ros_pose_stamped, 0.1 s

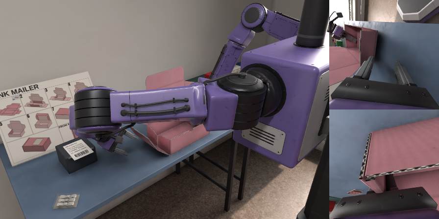R 532 -116 23, 47 0 -88, 1 100 0, 13. L 518 262 80, 0 -71 -71, 1 71 -71, 60. Base. Camera -206 669 650, 69 -56 -46, -64 -76 -3
right_pose: {position: {x: 0.5317, y: -0.1163, z: 0.0230}, orientation: {x: 0.004, y: 0.970, z: 0.000, w: 0.243}}
right_gripper: {position: 0.0130}
left_pose: {position: {x: 0.5176, y: 0.2622, z: 0.0796}, orientation: {x: 0.005, y: 0.924, z: -0.382, w: 0.001}}
left_gripper: {position: 0.0596}
base: {forward: 0.0000, left: 0.0000, turn_left: 0.000}

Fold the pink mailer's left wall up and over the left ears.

right_pose: {position: {x: 0.5347, y: -0.1163, z: 0.0177}, orientation: {x: 0.006, y: 0.966, z: 0.000, w: 0.260}}
right_gripper: {position: 0.0039}
left_pose: {position: {x: 0.5181, y: 0.2153, z: 0.0773}, orientation: {x: 0.000, y: 0.922, z: -0.387, w: 0.000}}
